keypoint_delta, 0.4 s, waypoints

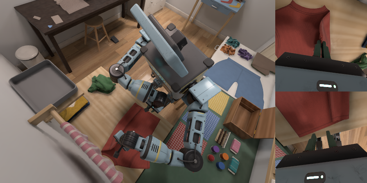R 216 863 322, -7 100 6, -76 -9 65, 34. L -6 861 94, -30 95 8, -66 -27 70, 5. Base. Camera 1709, 12 87 47, 99 -14 0

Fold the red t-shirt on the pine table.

R500500500 L533537474480487516472490524 B500500500
